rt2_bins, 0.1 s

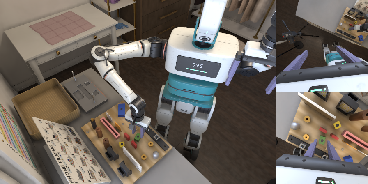R 391 -224 81, 0 0 -100, -16 -99 0, 43. L 325 183 536, 0 0 -100, 0 -100 0, 128. Base. Camera 915 -40 1052, -63 -22 -75, -32 95 -1

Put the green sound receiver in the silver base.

0 128 128 123 128 128 130 169 128 128 128 128 128 128 0 128 128 128
